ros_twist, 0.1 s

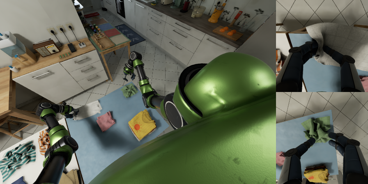R 602 -303 966, 0 0 -100, -13 -99 0, 35, tips 0 -27 146, 12 25 147, -12 25 147. L 635 273 834, 0 0 -100, -8 -100 0, 7, tips 0 11 142, 12 -13 144, -12 -13 144. Base. Camera 91 -40 1649, 43 -30 -85, -58 -82 0

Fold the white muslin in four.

right_twist: {linear: {x: 0.000, y: 0.000, z: 0.000}, angular: {x: 0.00, y: 0.00, z: 0.00}}
right_gripper: {position: 0.035}
right_thumb: {thumb_x: 0.000, thumb_y: 0.000, thumb_z: 0.000}
right_index: {index_x: 0.000, index_y: 0.000, index_z: 0.000}
right_middle: {middle_x: 0.000, middle_y: 0.000, middle_z: 0.000}
left_twist: {linear: {x: 0.000, y: -0.006, z: 0.001}, angular: {x: 0.00, y: 0.00, z: 0.00}}
left_gripper: {position: 0.001}
left_thumb: {thumb_x: 0.000, thumb_y: 0.000, thumb_z: 0.000}
left_index: {index_x: 0.000, index_y: 0.000, index_z: 0.000}
left_middle: {middle_x: 0.000, middle_y: 0.010, middle_z: 0.001}
cmd_vel: {linear: {x: 0.000, y: 0.000}, angular: {z: 0.00}}
